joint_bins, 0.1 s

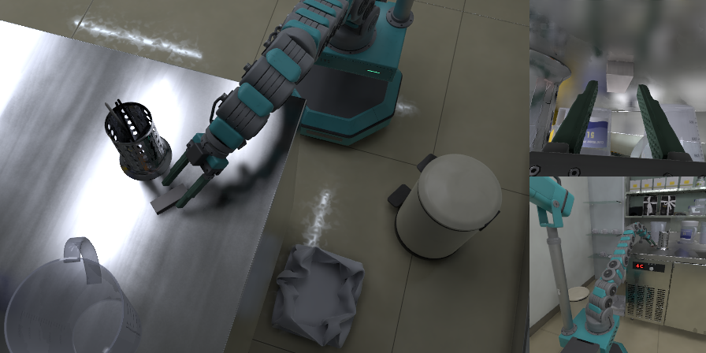R joints 19 18 -7 1 -19 26 32, 853 -238 829, 58 -49 -64, 65 76 0, 48. Torso joints 202. Camera 1195 73 1848, -38 -13 -91, -28 96 -1

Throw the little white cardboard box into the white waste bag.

128 129 128 128 127 128 128 154 128
